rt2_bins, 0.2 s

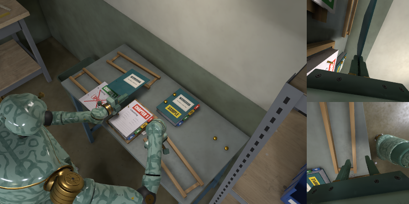R 486 -271 140, 0 -1 -100, -100 0 0, 44. L 608 103 123, 100 2 -6, 6 10 99, 3. Base. Camera 62 -676 1353, 42 42 -81, 71 -70 1

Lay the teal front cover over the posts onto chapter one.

0 128 128 128 128 128 128 154 92 119 126 126 121 127 255 128 128 128
